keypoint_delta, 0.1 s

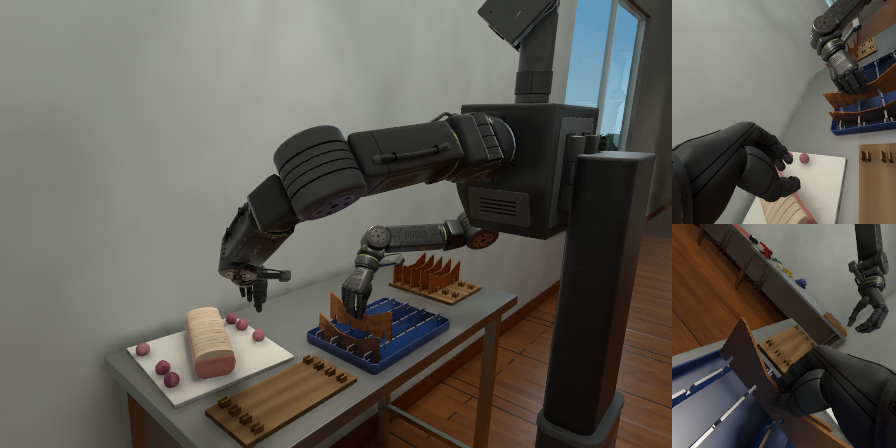R 69 478 1055, -1 100 -9, -51 -8 -86, 0, tips 13 33 105, 17 46 106, 3 44 106, -10 41 103, -23 41 92. L -155 377 884, -1 97 26, 3 26 -97, 16, tips 13 -25 105, 18 -54 105, 4 -54 105, -11 -54 102, -24 -55 92. Base. Camera 572, 0 23 97, 100 -2 0

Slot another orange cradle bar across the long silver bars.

R501502501499499500499499500t500512496i500492497m500499500r500498499l500500500 L500500500500499504500501496t500501500i500500500m500500500r500500500l500500500 B500500500
